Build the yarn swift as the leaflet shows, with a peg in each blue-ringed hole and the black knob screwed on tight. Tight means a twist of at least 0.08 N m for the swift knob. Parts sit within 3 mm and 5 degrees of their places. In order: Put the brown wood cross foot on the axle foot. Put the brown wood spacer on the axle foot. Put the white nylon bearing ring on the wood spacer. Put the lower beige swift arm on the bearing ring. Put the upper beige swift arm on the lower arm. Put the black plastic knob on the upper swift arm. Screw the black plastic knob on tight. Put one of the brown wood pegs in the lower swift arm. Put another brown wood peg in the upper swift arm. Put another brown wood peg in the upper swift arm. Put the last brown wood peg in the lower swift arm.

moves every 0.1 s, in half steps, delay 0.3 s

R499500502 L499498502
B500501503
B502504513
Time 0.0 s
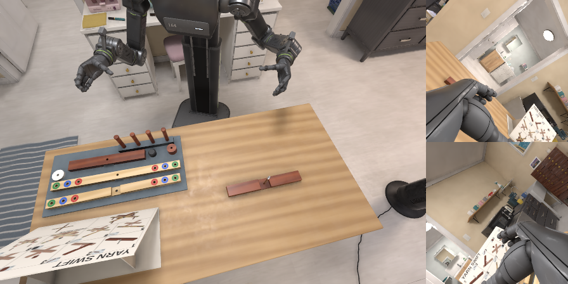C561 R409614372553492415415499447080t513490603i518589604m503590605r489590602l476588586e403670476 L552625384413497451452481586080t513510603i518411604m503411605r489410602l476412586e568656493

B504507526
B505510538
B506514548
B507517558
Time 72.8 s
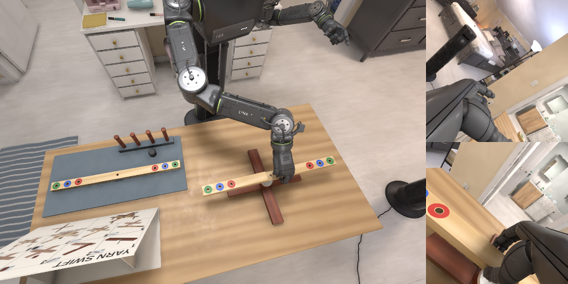C561 R562663311501600498522498402026t512520604i520558606m505559605r491536547l482535543e487616368 L631625443463497407409481537061t513511603i513411604m505463562r492466556l482467550e575656537

R497510503500504500500
R497512503
R497512503
R497512501
R497512501
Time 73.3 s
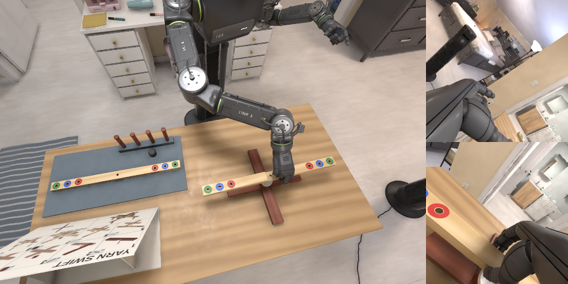C561 R562664311501600498521498402026t512520604i520558606m505559605r491536547l482535543e487616368 L631625443463497407409481536061t513511603i513411604m505463562r492466556l482467550e575656537

hold
hold
hold
hold
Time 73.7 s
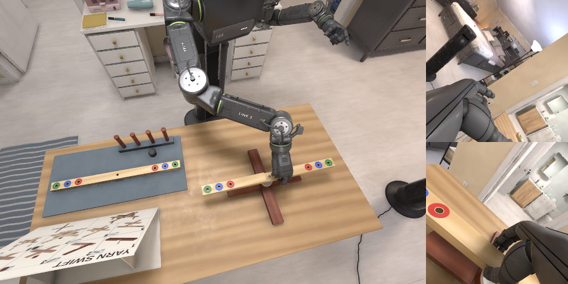C561 R562666311501600498520498402026t512520604i520558606m505559605r491536547l482535543e487618368 L631625443463497407409481536061t513511603i513411604m505463562r492466556l482467550e575656537

R499510504
R499522504497502501500
R499528504
R497528503t503523493i499487496m500490496
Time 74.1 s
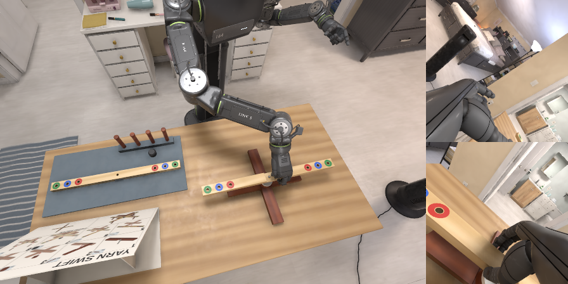C561 R562667311501600498520498402026t512520604i520558606m505559605r491536547l482535543e487618368 L631625443463497407409481537061t513511603i513411604m505463562r492466556l482467550e575656537

R497526503500500500500t501508498i500495499m500496499
R497522501t500499500i500501500m500501500
R497514501t500499500m500501500
Rt500499500i499502500m500502500
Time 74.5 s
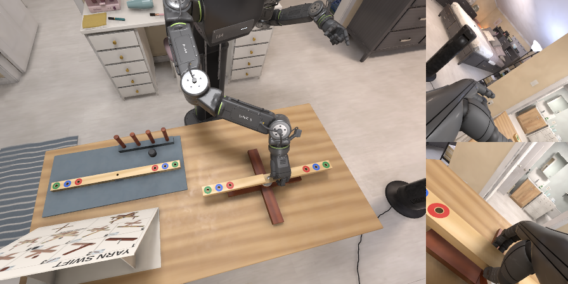C561 R562672312501600498519498402026t512520604i520558606m505559605r491536547l482535543e488620369 L631625443463497407409481536061t513511603i513411604m505463562r492466556l482467550e575656537

Rt500499500i500502500m500502500
Rt500495500i500506500m500505500r500499501l500500501
Rt501493500i500507500m500507500l501498502
Rt501495500m500504500r500499505l500499503
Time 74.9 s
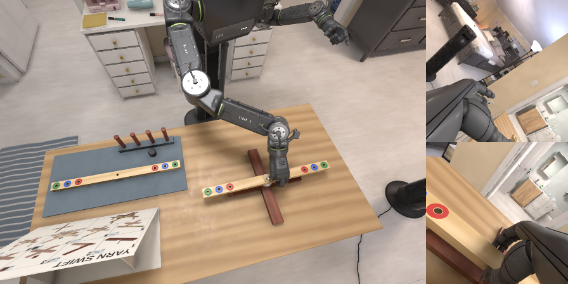C561 R562674312501600498520498402031t512517604i520560606m505561606r491536547l482535543e489621370 L631625443463497407409481537061t513511603i513411604m505463562r492466556l482467550e575656537

Ri500502500r500499504l501498504
Rl500499505
R497494501r500499503
R497476501
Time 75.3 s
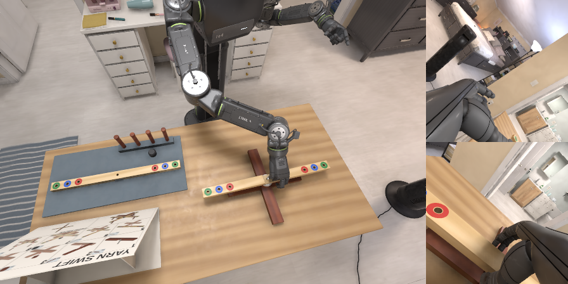C561 R562674312501600498520498402043t513511605i520567606m505567606r492535550l482533545e489621370 L631625443463497407409481537061t513511603i513411604m505463562r492466556l482467550e575656537

R496452501t500501500e491474490
R485432501r500500502l501500501
R467422503501500498500t500499500i500501500m500502500
R430434506
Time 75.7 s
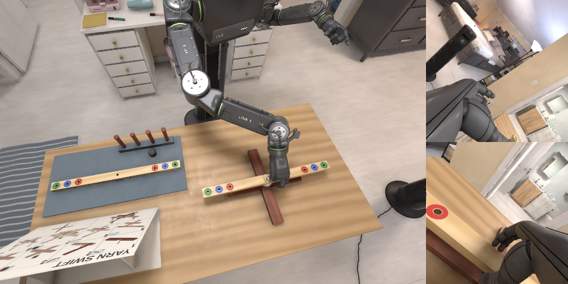C561 R562672312501600498520498402043t513511604i520567606m505567606r492533554l482532549e489621370 L631625443463497407409481537061t513511603i513411604m505463562r492466556l482467550e575656537

R391450507501500496500
R354474509501500496500
R331494509503500497500e333496507
R320506509503500497500e328492522
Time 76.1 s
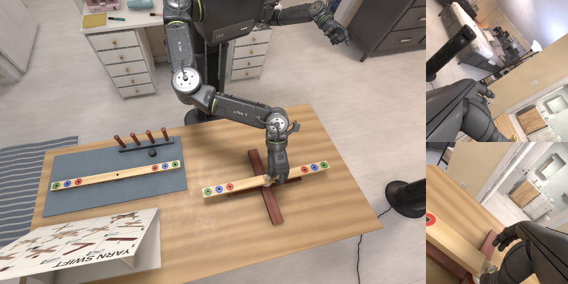C561 R556662312501600498520497402045t513510604i520568606m505568606r492533555l482532550e482616367 L631625443463497407409481537061t513511603i513411604m505463562r492466556l482467550e575656537

R317512512504500495500e329490538
R315514511e335484550
R314516513504500495500
R315516511
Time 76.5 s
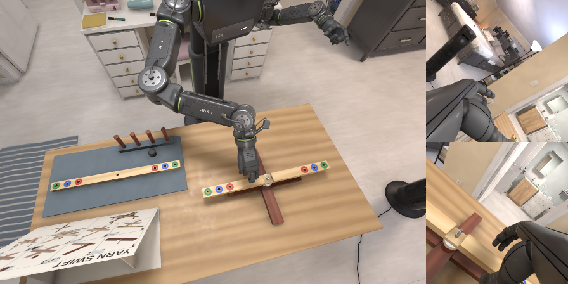C561 R530660313504600498519497402045t513510604i520568606m505569606r492533555l482532550e457616367 L631625443463497407409481537061t513511603i513411604m505463562r492466556l482467550e575656537

R315516511503500497500
R315516511503500497500
R317514512503500497500
R317514512501500496500
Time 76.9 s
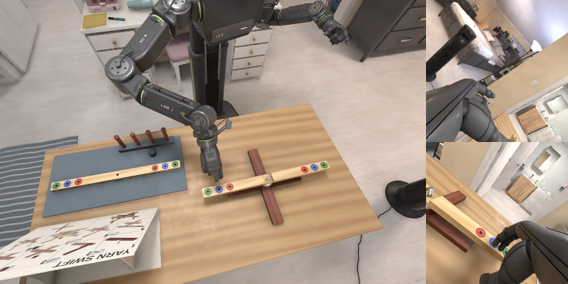C561 R502663314506600499519498402045t513510604i520568606m505569606r492533555l482532550e432613376 L631625443463497407409481537061t513511603i513411604m505463562r492466556l482467550e575656537

R317514512501500496500
R317514512502500494500
R317514512
R318514510501500496500
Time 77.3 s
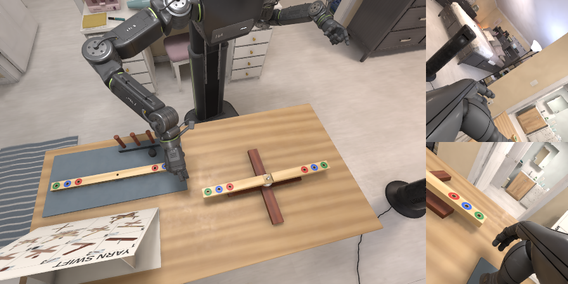C561 R473666316509600501520499402045t513510604i520568606m505569606r492533555l482532550e414607389 L631625443463497407409481537061t513511603i513411604m505463562r492466556l482467550e575656537

R320514509501502496500
R329518508501502496500
R343524509
R378530507499500497500
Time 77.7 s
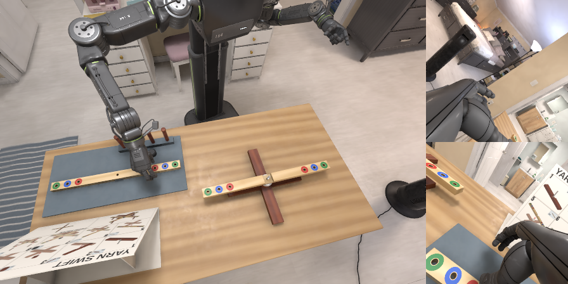C561 R445669318511599502520500402045t513510604i520568606m505569606r492533555l482532550e404599401 L630625443463497407409481537061t513511603i513411604m505463562r492466556l482467550e575656537

R415534505
R452526502
hold
R493506502
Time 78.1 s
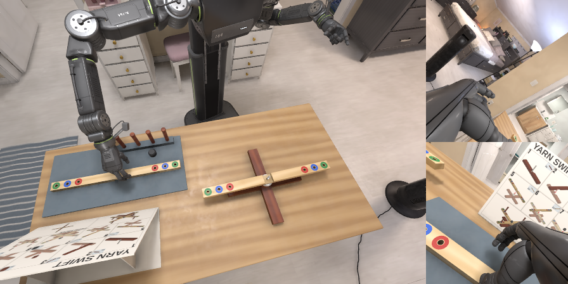C561 R423672319513599503519500402045t513510604i520568606m505569606r492533555l482532550e402596406 L630625443463497407409481537061t513511603i513411604m505463562r492466556l482467550e575656537

hold
hold
hold
hold
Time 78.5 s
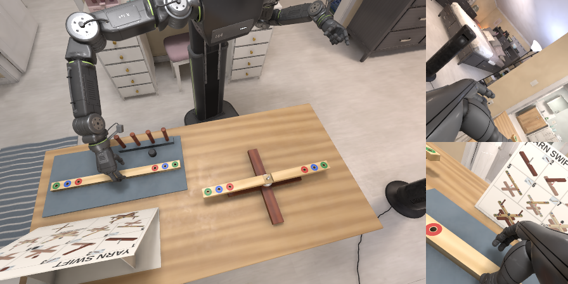C561 R417676319514599502520500402045t513510604i520568606m505569606r492533555l482532550e402597405 L630625443463497407409481537061t513511603i513411604m505463562r492466556l482467550e575656537

hold
R503498503
R506498502
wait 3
R501498503
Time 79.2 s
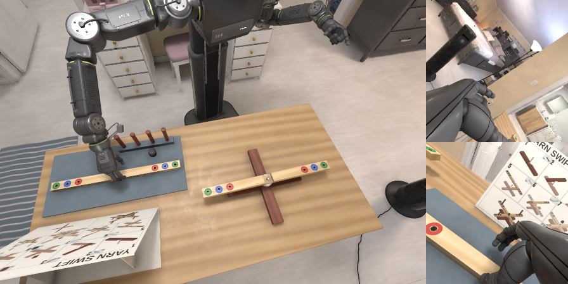C561 R417676319513599503520500402045t513510604i520568606m505569606r492533555l482532550e402597405 L630625443463497407409481536061t513511603i513411604m505463562r492466556l482467550e575656537

hold
R501498503
R501502503
R500518500
R500532500
R498544499
R500546500t500504500i500496500m500496500
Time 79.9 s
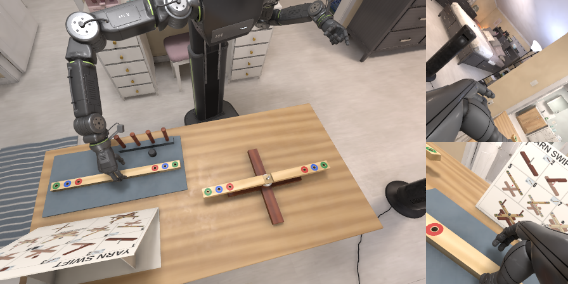C561 R418676319513599503520500402045t513510604i520568606m505569606r492533555l482532550e402597405 L630625443463497407409481537061t513511603i513411604m505463562r492466556l482467550e575656537

R499544502t500510500i500491500m500490500
R499534502500502500500t500512500i500488500m500487500
Rt500511500i500487500m500487500
R499510502t500498500i500496500m500497500
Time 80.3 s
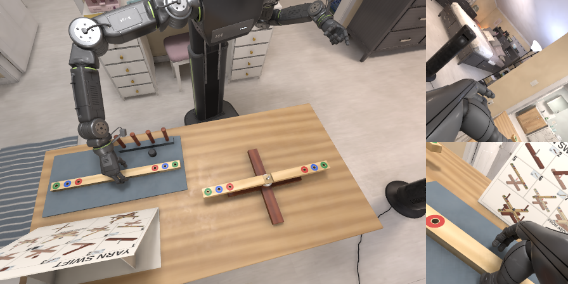C561 R417683319514599503520500402041t513512605i520566606m505567606r492533555l482532550e403600403 L630625443463497407409481536061t513511603i513411604m505463562r492466556l482467550e575656537

Rt500508498i499495498m500496498l500501499
R501504503t502521494i498491496m500492495r500500498l500500498
Rt503532489i498486495m500487494
R501498503501500504500r500500497l501500498
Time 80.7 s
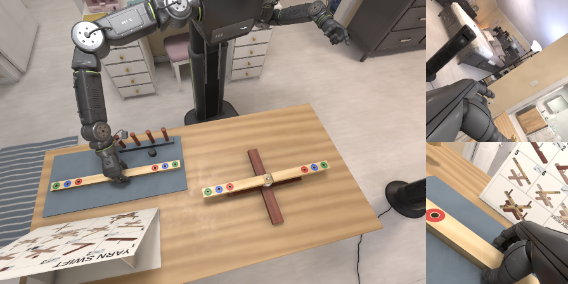C561 R417686319514599502519500402028t513517605i520558607m505558607r492533555l482532550e404601401 L631625443463497407409481537061t513511603i513411604m505463562r492466556l482467550e575656537

R503494503499500515500i499485496m499486495l501500498
R506488502496500524500t503530489r500500498
R506480502494500523500r500500498l500500498
R504470499494500517500
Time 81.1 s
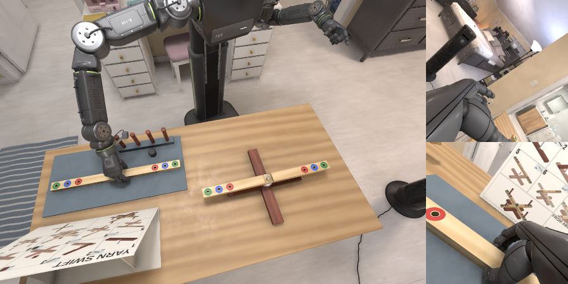C561 R417686319513599503519500402026t513519604i520557605m506558605r492533553l483533548e404602401 L630625443463497407409481536061t513511603i513411604m505463562r492466556l482467550e575656537

R503454499496498511500m500485494r500500498l500500498
R502440501
R499438502
R501446503r500501498l500501499
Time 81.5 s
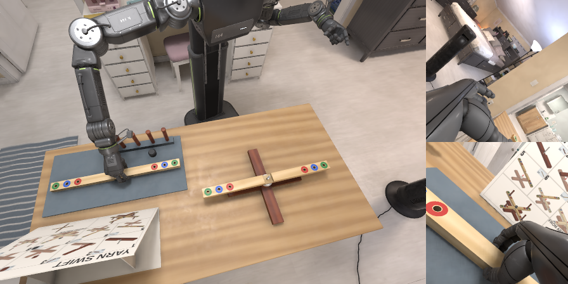C561 R418684319502600500519500402026t513519604i521558606m505558606r492533551l482533546e403600403 L630625443463497407409481536061t513511603i513411604m505463562r492466556l482467550e575656537

R501464503500500500500
hold
hold
hold
